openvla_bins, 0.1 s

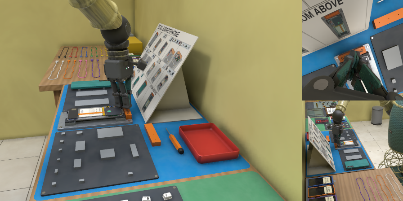R -91 7 781, 5 93 36, -43 35 -83, 0. Camera 359, 2 -92 -39

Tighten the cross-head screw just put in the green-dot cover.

126 129 127 127 170 146 0
